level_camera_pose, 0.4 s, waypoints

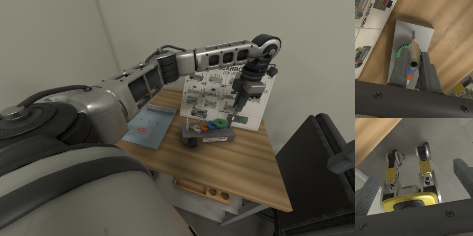R 254 147 30, 0 100 0, 71 0 -71, 110. L 244 291 380, 0 100 0, 5 0 -100, 16. Base. Head 45 43. Camera 471, 0 68 73, 100 0 0
R564537258500600500571500429110 L561573345500600500505500400016 B500500500 E500500

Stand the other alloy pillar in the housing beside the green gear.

L561575345500600500505500400000 E499500
